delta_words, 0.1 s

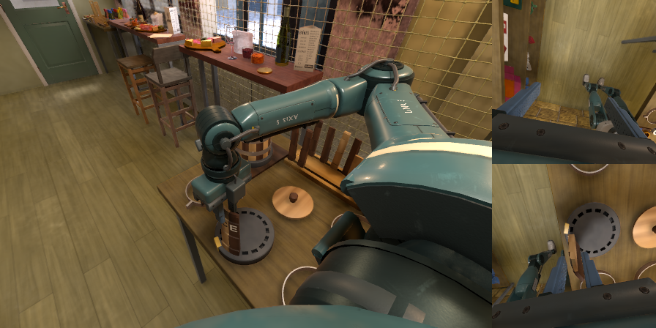R -43 394 291, 1 100 0, 68 0 73, 26. L -535 128 -114, 0 100 0, 73 0 68, 110. Base. Head -43 41. Camera 1425, 0 66 75, 100 0 0

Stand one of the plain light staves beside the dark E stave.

R up 13 L right 0 B500500500 E501500
